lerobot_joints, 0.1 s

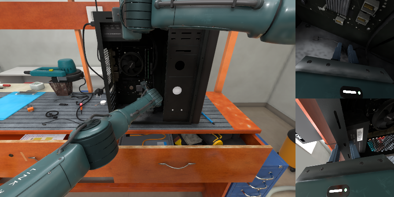R joints 126 9 -101 80 37 -51 -2, 631 73 1377, 96 29 0, 0 0 -100, 30. L joints 80 -18 -77 12 31 -50 -121, 761 10 966, 76 14 -63, 19 -98 0, 20. Torso joints 404. Base. Head 0 29. Camera 122 0 1359, 88 0 -48, 0 -100 0
{"right_j1.pos": 125.7, "right_j2.pos": 9.0, "right_j3.pos": -101.2, "right_j4.pos": 80.0, "right_j5.pos": 36.8, "right_j6.pos": -51.4, "right_j7.pos": -2.4, "right_grip.pos": 27, "left_j1.pos": 80.4, "left_j2.pos": -18.3, "left_j3.pos": -77.3, "left_j4.pos": 12.1, "left_j5.pos": 31.2, "left_j6.pos": -49.8, "left_j7.pos": -121.4, "left_grip.pos": 19, "t1.pos": 403.8, "forward.pos": 0.0, "left.pos": 0.0, "turn_left.pos": 0.0, "pan.pos": 0.1, "tilt.pos": 28.5}

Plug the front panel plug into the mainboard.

{"right_j1.pos": 125.8, "right_j2.pos": 9.5, "right_j3.pos": -101.1, "right_j4.pos": 81.0, "right_j5.pos": 36.7, "right_j6.pos": -51.7, "right_j7.pos": -2.1, "right_grip.pos": 0, "left_j1.pos": 78.5, "left_j2.pos": -17.2, "left_j3.pos": -68.6, "left_j4.pos": 15.2, "left_j5.pos": 21.7, "left_j6.pos": -51.5, "left_j7.pos": -121.4, "left_grip.pos": 19, "t1.pos": 406.1, "forward.pos": 0.0, "left.pos": 0.0, "turn_left.pos": 0.0, "pan.pos": 0.1, "tilt.pos": 28.5}
